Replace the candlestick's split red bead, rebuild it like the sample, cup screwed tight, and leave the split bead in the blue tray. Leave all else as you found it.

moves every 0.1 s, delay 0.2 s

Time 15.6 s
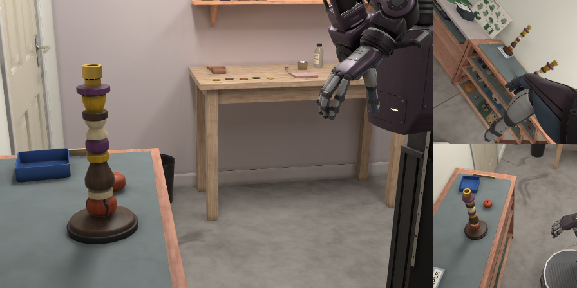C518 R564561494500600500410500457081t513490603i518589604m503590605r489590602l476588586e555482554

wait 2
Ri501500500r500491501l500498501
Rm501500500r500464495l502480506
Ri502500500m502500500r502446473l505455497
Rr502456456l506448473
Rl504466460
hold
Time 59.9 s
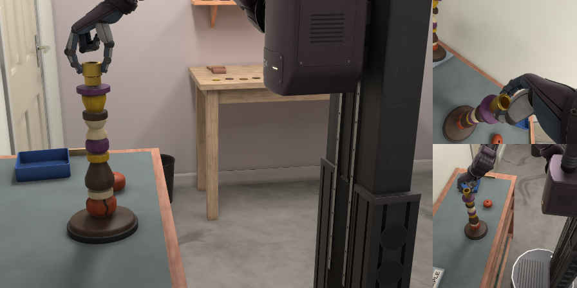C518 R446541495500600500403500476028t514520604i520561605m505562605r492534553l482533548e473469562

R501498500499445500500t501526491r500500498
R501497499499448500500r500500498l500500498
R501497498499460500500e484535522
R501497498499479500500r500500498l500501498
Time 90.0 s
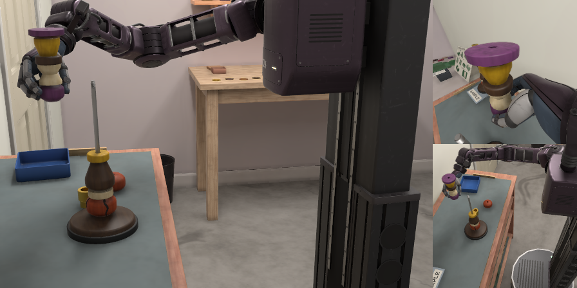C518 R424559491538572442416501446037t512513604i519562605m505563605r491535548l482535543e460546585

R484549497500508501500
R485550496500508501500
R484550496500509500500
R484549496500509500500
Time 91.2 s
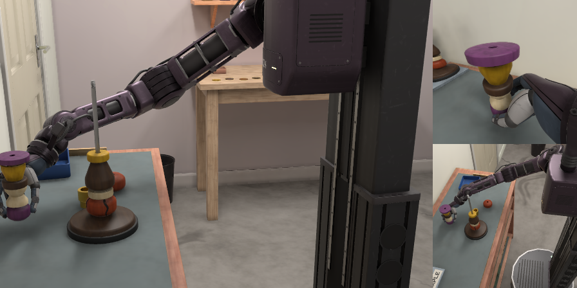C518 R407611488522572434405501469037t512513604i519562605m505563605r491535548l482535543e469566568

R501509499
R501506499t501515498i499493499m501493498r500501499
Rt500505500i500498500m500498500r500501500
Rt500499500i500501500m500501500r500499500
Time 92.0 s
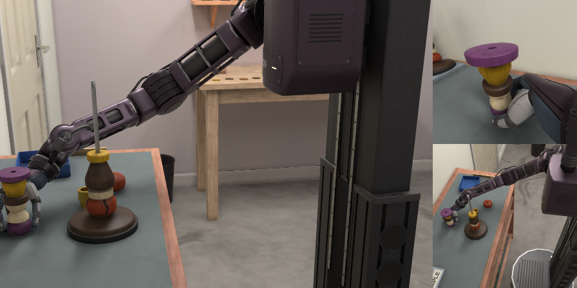C518 R406616488521572433405500470044t512509605i519565605m505566605r491535547l482535543e470568565

Rr500501504l500498505
Rm500501500r500500505l500499503
Rt500501500l500500503
Rm501500500r500499503
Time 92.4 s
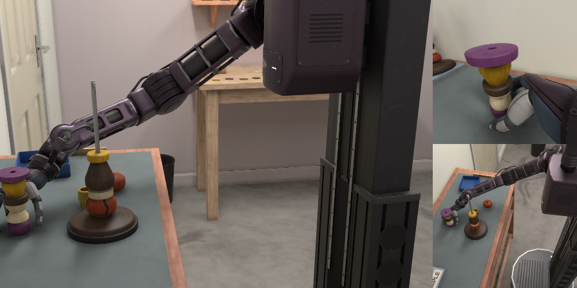C518 R406616488521572433405500470061t513502605i520575605m505576605r492534553l481533547e470568565

hold
Rr500500501l501500501
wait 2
R500497502
R499493506l500499501
R497486513
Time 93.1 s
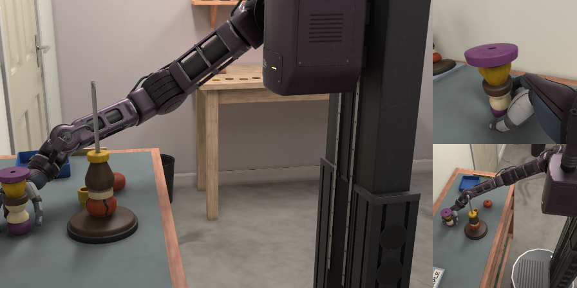C518 R406616488521572434405500470060t513503605i520576605m506576605r492534555l482533549e470568565

R496481519
R497477524500499500500
R500475526500497500500t500494500i500506500m500506500
R509475527500493500500
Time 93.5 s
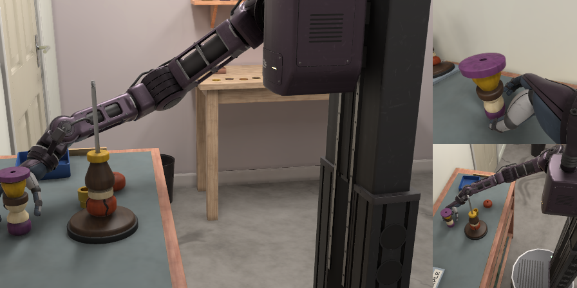C518 R404610495521572434405500470060t513503605i520576605m506576605r492534555l482532550e468566573

R520476526500489500500
R532477521499485500500
R540477514499482500500
R544481502499482500500
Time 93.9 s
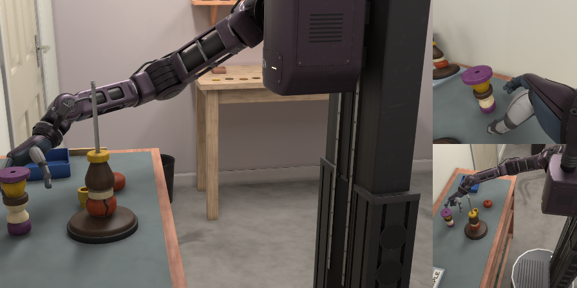C518 R411599507530572437410500457071t513497604i520581605m506581605r492534555l482532550e470563588

R545483494499484500500
R541487490500487499500
R533490490500489499500
R522493492500492499500
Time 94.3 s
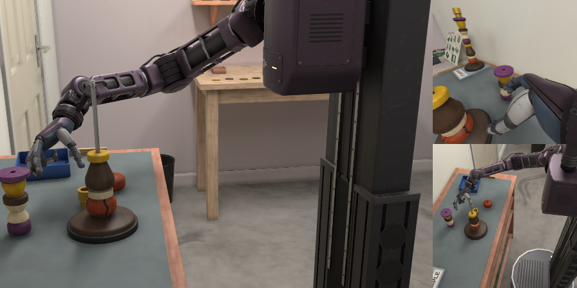C518 R427593507542571444420499440072t513497604i520581605m506581605r492534555l482532550e472561596

R513496496499495500500
R507498498
R504499498500499500500
hold
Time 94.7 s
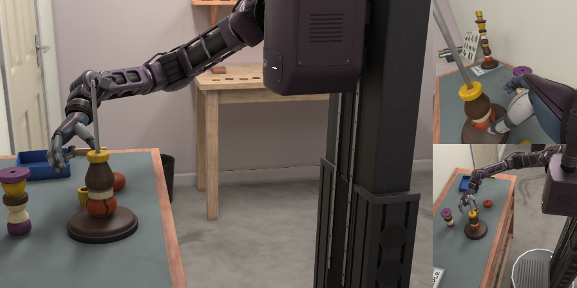C518 R435590505548571448426499432072t513497604i520581605m506581605r492534555l482532550e473561597

hold
hold
R504501497
R507502493
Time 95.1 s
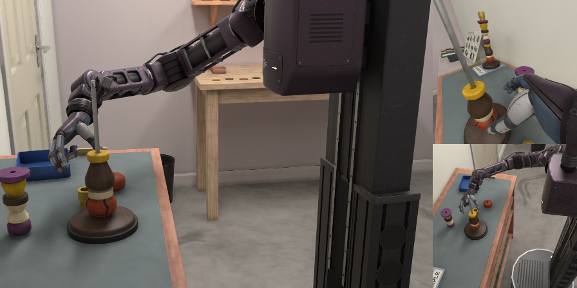C518 R436590505548571448427500432072t513497604i520581605m506581605r492534555l482532550e473561596

R512505487
R516507483t500505500i500494500m500495500
R517508482
R516508483t500505500i500494500m500495500
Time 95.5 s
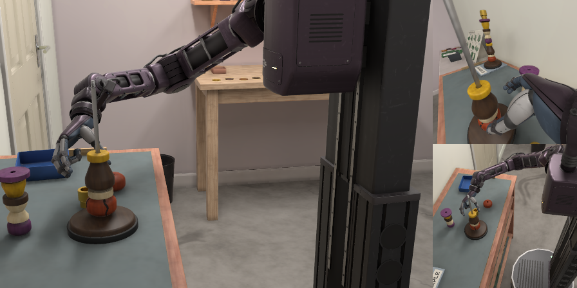C518 R440593500548571448427500432067t513500605i520578605m506579605r492534555l482532550e473563595

R512506487t500505500i500494500m500495500
R508503491t500505500i500494500m500495500
R505501495t500505500i500494500m500495500
R503501497t500501500i500495500m500495500
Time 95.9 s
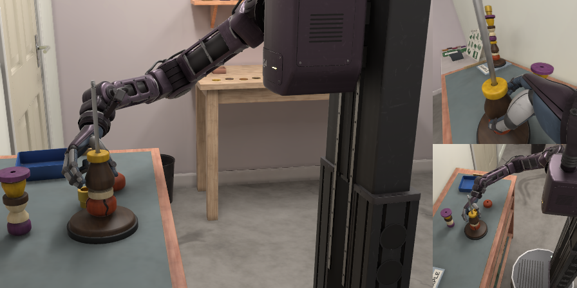C518 R444595496548571448427500432056t513504605i519572605m506574605r492534555l482532550e474565592

Rt500499500i501500500m500495500
Rt500501500i500499500m500499500
Rt500510500i500497500m500498499r500500499l500500499
Rt501518499i499493500m500495499r500500497l501500498
Rt501521498i499491499m500492498
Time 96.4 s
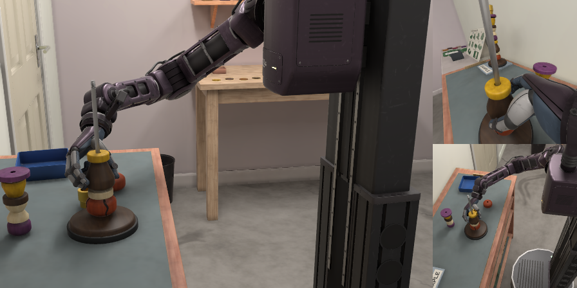C518 R445595495548571448427500432053t513505604i520570605m506570605r492534555l482532550e474565592

Rt501519498i499490499l501501498
Rt501519498i499489499m499490498r500500498l501500498
Rr500500498
R501499499r500500498l500500498
R501496500
R501490500m500491499r500500498l500500498
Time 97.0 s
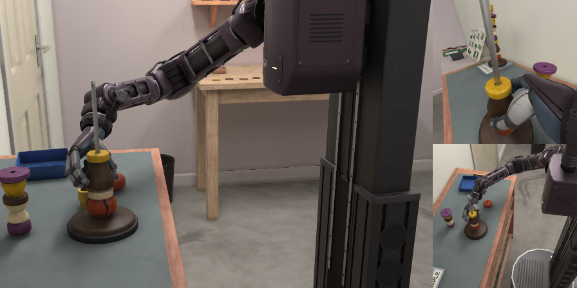C518 R445595495548571448427500432050t512507605i520569605m505570605r492534551l483533546e474565592

R501479500
R501470500
R501462500r500501498l500501499
R501457499
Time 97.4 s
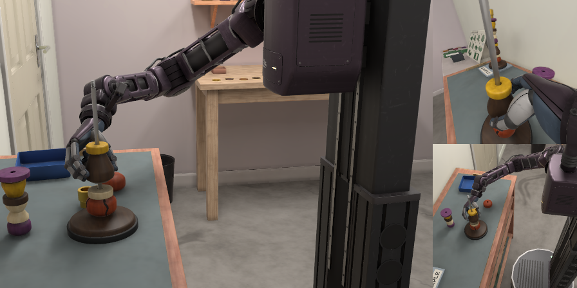C518 R445586495548571448427500432050t512507605i520569605m505570605r492534549l482533545e472562593

R501454499
R502455499
R502455499
R501454499
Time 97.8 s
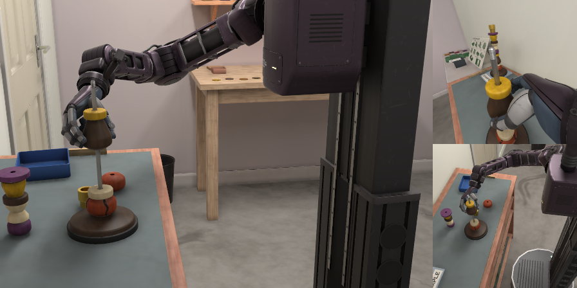C518 R445570495548571448427500432050t512507605i520569605m505570605r492535548l482534544e468555594

R501454499r500501499l500501499
R501456499
R502459499
R502464499
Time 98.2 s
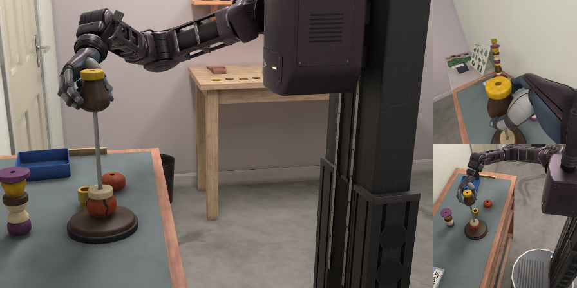C518 R445551495548571448427500432050t512507605i520569605m505570605r492535547l482535543e463546593

R501474499
R501484499
R501492499
hold
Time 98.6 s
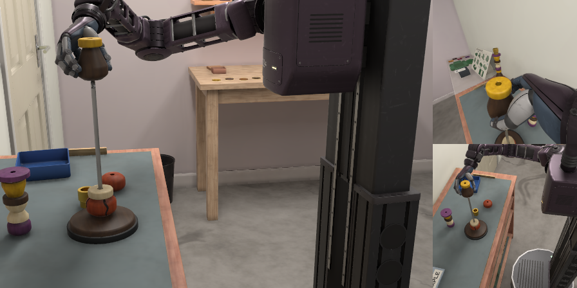C518 R445540495548571448427500432050t512507605i520569605m505570605r492535547l482535543e460540591

hold
hold
R498500501
R492501503500502500500
R482503507500504500500
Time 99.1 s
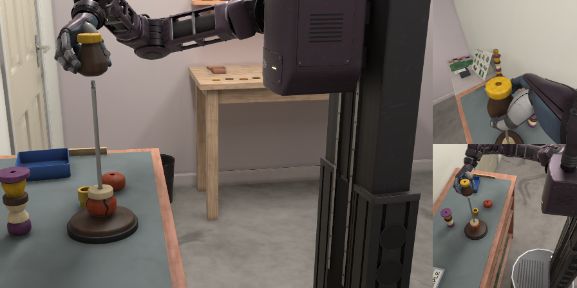C518 R445540496548571448427500432050t512507605i520569605m505570605r492535547l482535543e460540591

R474507509500507501500
R468516512500509501500
R466527513500511501500
R469538512500512501500
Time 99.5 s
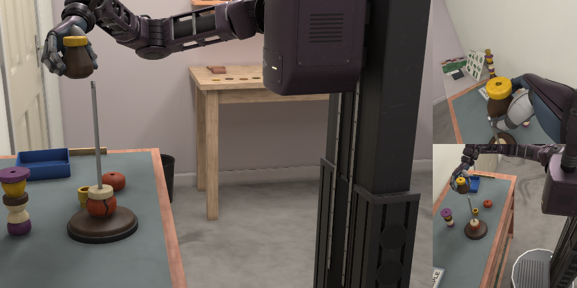C518 R432545500542571443420499440050t512507605i520569605m505570605r492535547l482535543e461541593

R475546509501511501500
R479550508501511501500
R481551507500511500500
R481550507500511500500
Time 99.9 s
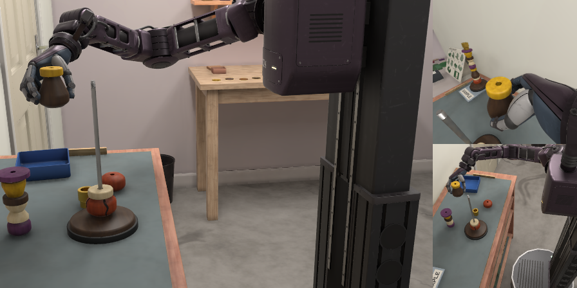C518 R421564504532572438411499454050t512507605i520569605m505570605r492535547l482535543e465549595

R482551507500511500500
R481551507500511501500
R481551507500511501500
R481550507500511500500
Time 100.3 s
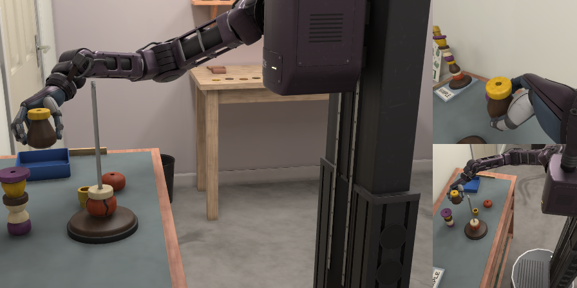C518 R412585507522571433405499468050t512507605i520569605m505570605r492535547l482535543e469557594

R482550507501511500500
R486547505501509501500
R490543503500506501500
R495533501500503500500
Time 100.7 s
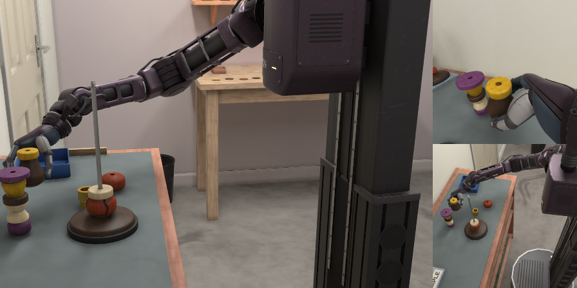C518 R405606510513572431402499480050t512507605i520569605m505570605r492535547l482535543e472565589

R499524500
R500514500
R500508500t501515499i499492499m501493499
R501504499t500505500i500497500m500498500
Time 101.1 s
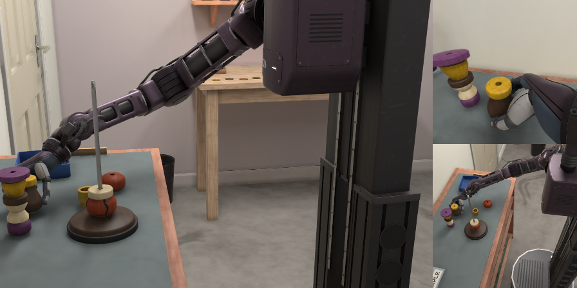C518 R403615510512571431402499482050t512507605i520569605m505570605r492535547l482535543e473568584

Rt500499500i500501500m500501500
Rt500497500i500503500m499503500
Rt500495500i500505500m500505500
Rt500489500i500513500m500512500r500500503l500500502
Rt500493500i500510500m500509500r500499503l500499503
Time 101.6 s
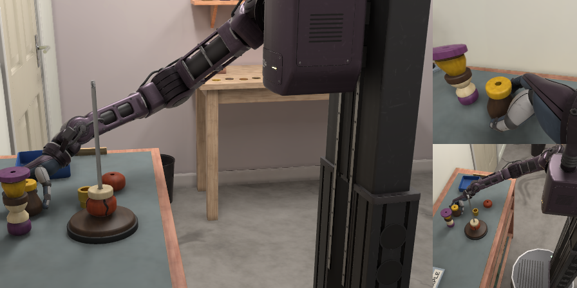C518 R404616510512571431402499482055t512504605i520571605m505572605r492535547l482535543e473569583

Rm500506500r500499506l500498505
Rl500499503
R501499500r500499504l500500503
Rr500499503l501500503
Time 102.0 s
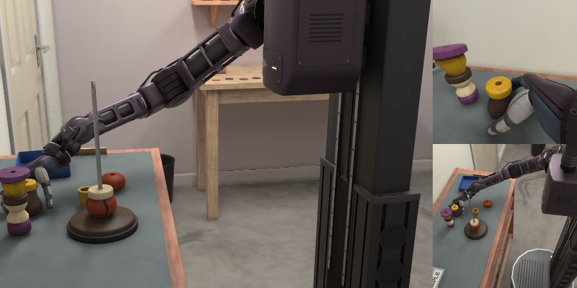C518 R404616510512571431402499482073t512496605i520582605m505582606r492534553l482533547e473569583

hold
hold
R501496502
R500492507
R498485514
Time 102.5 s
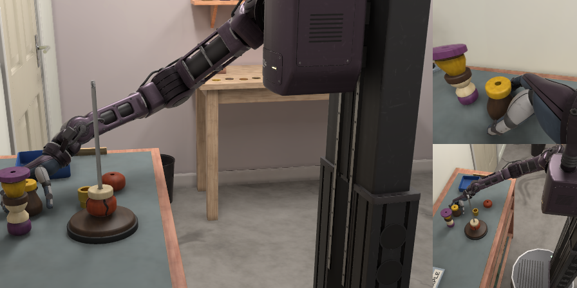C518 R404616510512571431402499482073t512496605i520582605m505582606r492533555l482533550e473568584

R498479520
R499475520500499501500
R502473517501498501500i500501500m501501500
R510472506502495501500
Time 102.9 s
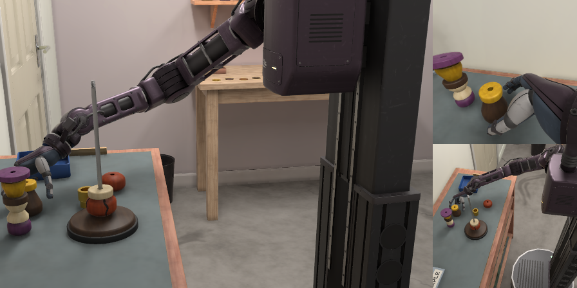C518 R402608518512572431402499482073t512496605i520582605m505582606r492533555l482533550e473565592

R519470495502491501500
R528468486503486501500e499491511
R533470482504483501500
R537480481505482502500
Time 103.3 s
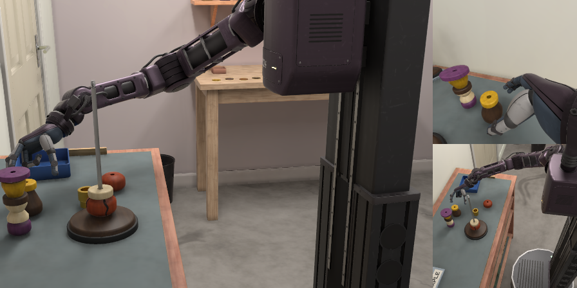C518 R407598518517573434404498473074t512496605i520583605m506583606r492533555l482533550e473560598

R537492481505482502500
R537506480505481502500
R536516480505482501500
R532523483504485501500
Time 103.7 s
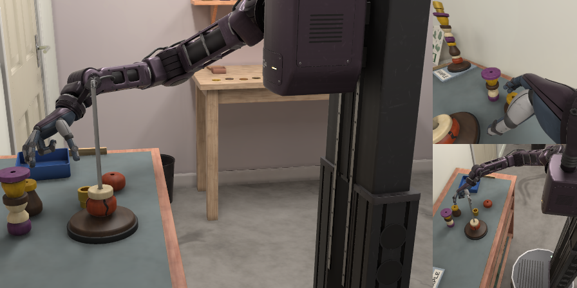C518 R422591511530578445413498450074t512496605i520583605m506583606r492533556l482533550e472559599

R525523487503489501500
R516517491501493501500
R509510495501496500500
R505505497501498500500
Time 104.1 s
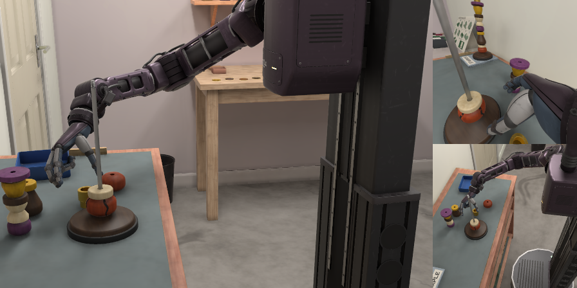C518 R434600506538582456425500434074t512496605i520583605m506583606r492533556l482533550e473562595

hold
R501501499
R501500499
hold
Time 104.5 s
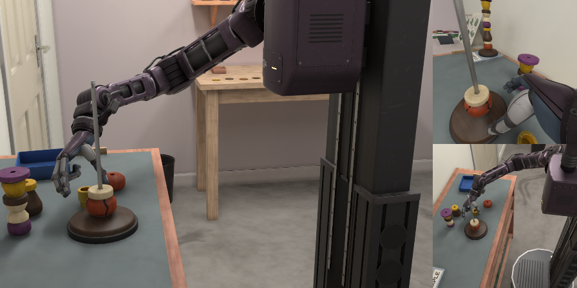C518 R436603505539582458427500432074t512496605i520583605m506583606r492533556l482533550e473563595

hold
hold
R503501497
R506503493
R512505488
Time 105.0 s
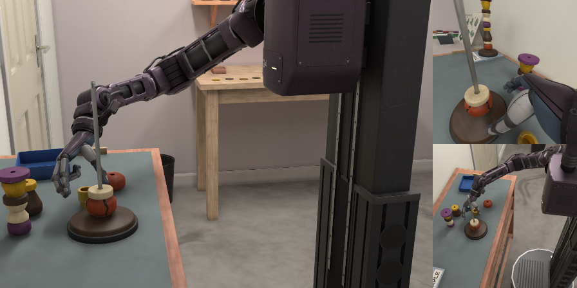C518 R436603504539582458427500432074t512496605i520583605m506583606r492533556l482533550e473563595

R515507484t501505500i500495500m500496500
R517508482
R516508482i500495500m500496500
R513506487t500504500i500495500m500496500
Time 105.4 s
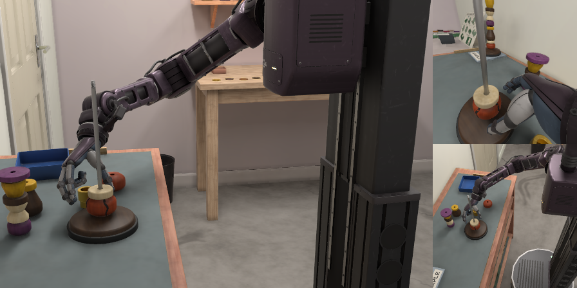C518 R441606499539582458427500432067t513500605i520579605m506580606r492533556l482533550e473566592

R508503492t500504500i500495500m500496500
R505502495t500504500i500495500m500495500
Rt500504500i500495500m500495500
Rt500499500i500495500m500495500
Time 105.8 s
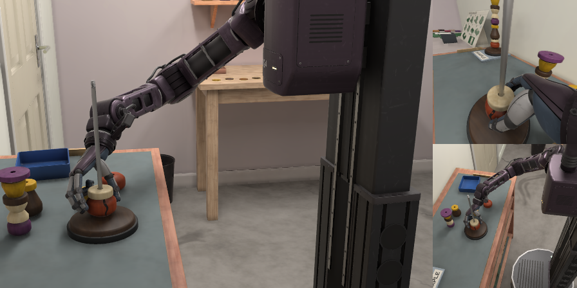C518 R445608495539582458427500432057t513504605i520573605m506575606r492533556l482533550e474568590

R501500499i500499500m500495500
Rt500501500m500499499
Rt500511500i500498500m500498499r500501499l500500499
Rt501518499i500493500m500495499r500500498l500500498
Rt501521499i499491500m499492499r500500497
Rt501518499l500500498
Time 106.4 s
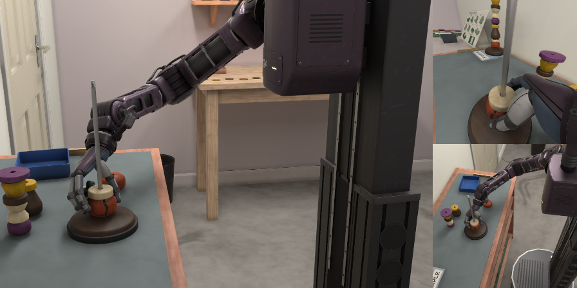C518 R445608495539582458427500432053t513506605i520571605m506572605r492534555l482533549e474568590

Rt501519498i499489499m500490499r500500498l501500498
R501499499r500500498
R501495499r500500498l500500498
R501489499r500500498l500500498
R501479499
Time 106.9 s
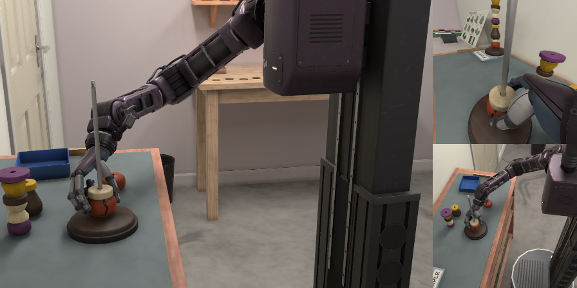C518 R445608495539582458427500432052t513506605i520570605m506571605r492533552l483533547e474568590

R501469499i499490499r499500498l500500498
R501461499500499500500
R501456499
R501453499
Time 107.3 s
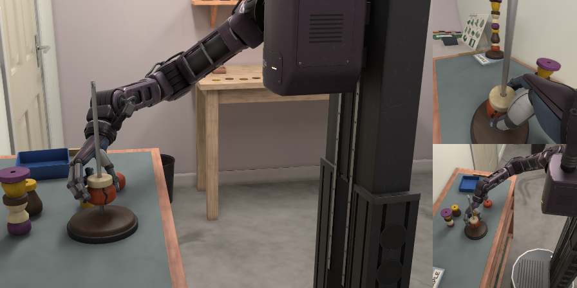C518 R445598495539582458427500432052t512506605i520570605m506571605r492533549l482533545e471563591

R501451499r500501499l500501499
R501451499
R501452499
R501453499
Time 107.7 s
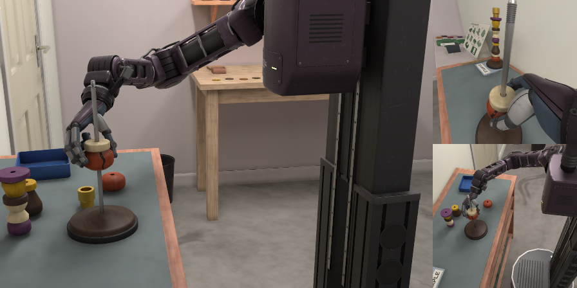C518 R445579495539582458427500432052t512506605i520570605m506571605r492534548l482534544e466555592

R501454499
R501453499t502520498r500501499l500501499
R502452499
R502452499
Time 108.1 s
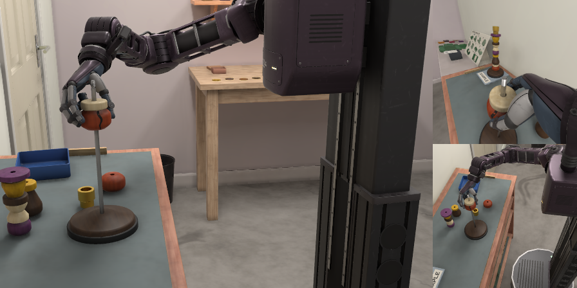C518 R445557495539582458427500432052t512506605i520570605m506571605r492534548l482534543e462546590

R501454499e491468498
R500458501r500501500e493467501
R499465504500501500500e496470504
R494478511500503500500e501477513
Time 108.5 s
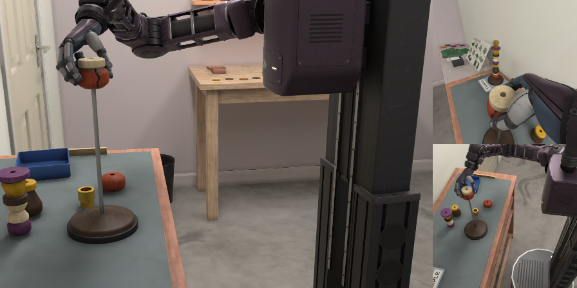C518 R445540495539582458427500432052t513506605i520570605m506571605r492535547l481535542e458533589

R488488520500506500500
R481500531500509500500
R477509537500510501500
R475520538500511501500
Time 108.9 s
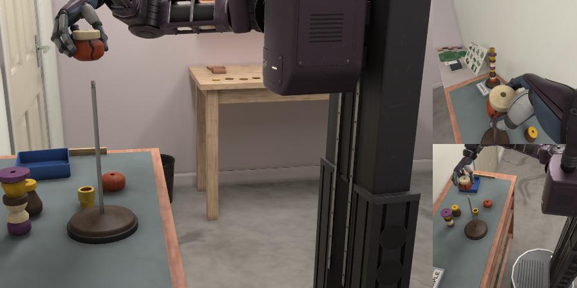C518 R441532501537582456423500436052t513506605i520570605m506571605r492536547l481535542e460527596

R475528538500512500500
R477532537500513500500
R478534536500513500500
R478534535501512500500
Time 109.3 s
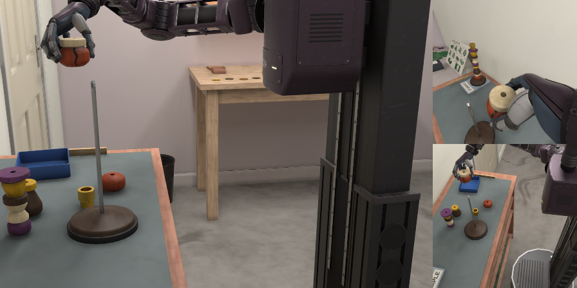C518 R430541517529582450414500450052t513506605i520570605m506571605r492536547l481535542e467532608

R477534535501512500500
R477534535500512500500
R478534536500512500500
R478535536501513501500
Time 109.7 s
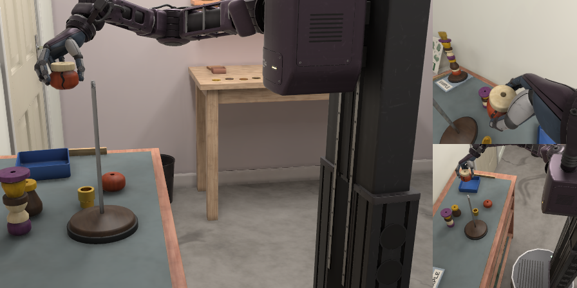C518 R418558534519582445405500468052t513506605i520570605m506571605r492536547l481535542e474537616

R478534535501513501500
R477534535500513500500
R477534535500512500500
R477535536500512500500
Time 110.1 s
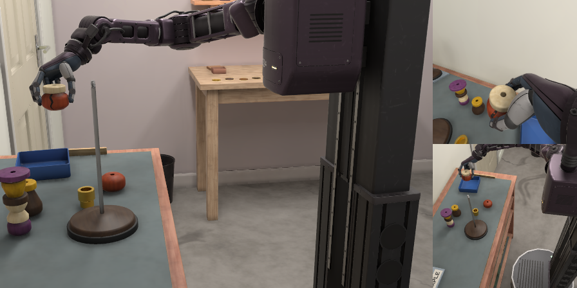C518 R408572549509582443401500485052t513506605i520570605m506571605r492536547l481535542e479540620

R478533535501512501500
R478533534501513501500
R479532532500512500500
R484530525500509500500
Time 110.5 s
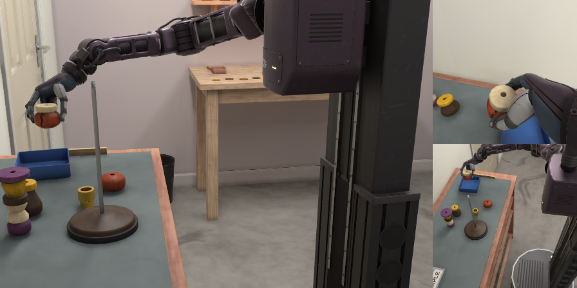C518 R399585562500582443400500500052t513506605i520570605m506571605r492536547l481535542e481544620

R490526516501506500500
R495520508
R499512502
R501505499500501501500
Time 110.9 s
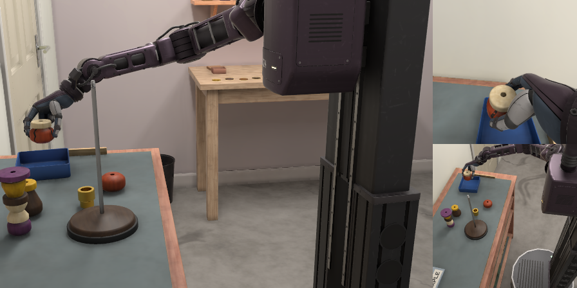C518 R392597571494582443401500511052t513506605i520570605m506571605r492536547l481535542e480548617

R501501499
R501499499
hold
hold
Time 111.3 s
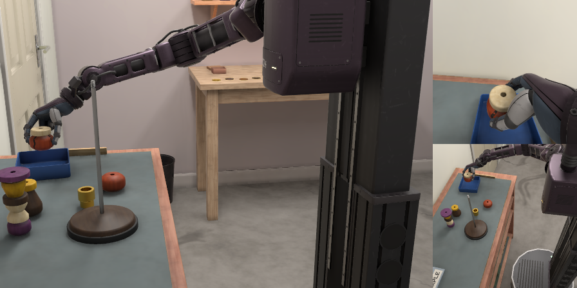C518 R392600572493582443401500512052t513506605i520570605m506571605r492536547l481535542e480549617

hold
hold
R501498498
hold
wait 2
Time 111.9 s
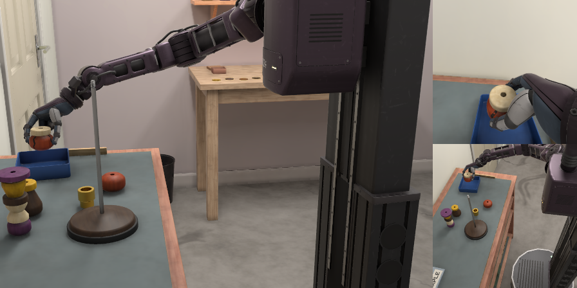C518 R392599571493582443401500512052t513506605i520570605m506571605r492536547l481535542e480549617

R500503497
R499509496
R499519495
R499527496
R500527497
